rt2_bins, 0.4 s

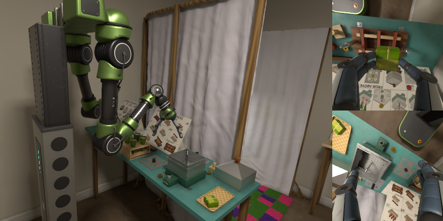R 380 -251 1072, 5 -1 -100, -57 82 -4, 126, tips 0 -75 146, 12 74 147, -12 74 147. L 437 541 1004, 0 0 -100, 0 100 0, 46, tips 0 31 145, 12 -32 146, -12 -32 146. Base. Camera -298 -975 1436, 65 72 -23, 75 -66 6

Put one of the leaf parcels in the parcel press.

0 128 129 128 128 128 128 0 128 128 128 128 128 128 128 128 128 130 127 96 125 128 128 192 128 128 128 128 128 128 128 128 128 128 128 128
